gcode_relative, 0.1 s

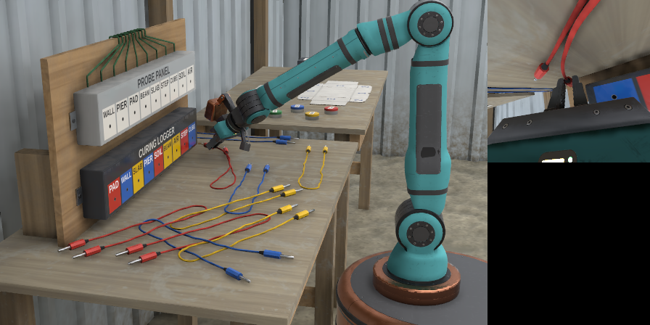R 679 -208 36, 56 -50 -66, 67 74 0, 15. Camera 594 1914 637, -1 -95 -30, -100 1 -1

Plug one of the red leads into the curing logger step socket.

G91 G1 X-20.0 Y18.8 Z3.4 A-0.3 B-0.3 C3.7 S6.7
